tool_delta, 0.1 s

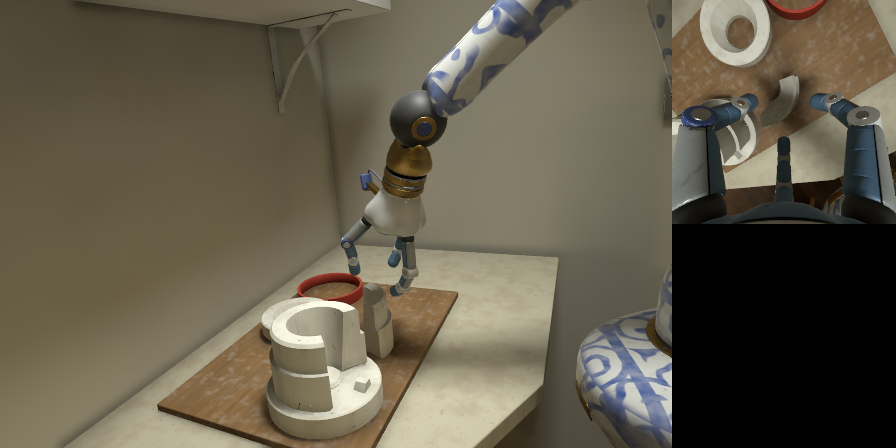R 43 279 678, -24 93 27, 97 25 -1, 67, tips 0 -41 146, 36 21 147, -36 21 146. Base. Camera 420, -3 27 96, 99 11 0

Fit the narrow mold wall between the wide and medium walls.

R499500507500500500499t500500500i500500500m500500500 B500500500
